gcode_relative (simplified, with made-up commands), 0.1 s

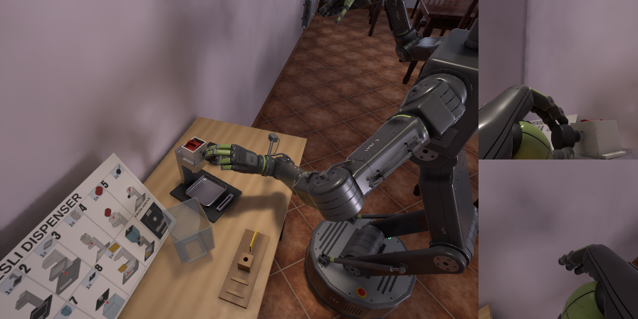R 528 -231 435, 43 65 -63, 86 -51 6, 96, tips 15 -12 123, 21 106 124, 4 106 125, -13 107 122, -28 104 102. L 484 514 212, 84 48 -25, 3 -50 -87, 26, tips 15 -24 124, 24 -65 126, 6 -65 125, -10 -43 56, -22 -42 51. Base. Camera 28 910 762, 48 -55 -69, -76 -65 -1

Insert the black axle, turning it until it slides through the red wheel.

T2 G91 G1 X0.5 Y0.9 Z-0.8 A0.0 B0.0 C0.0 S10.8
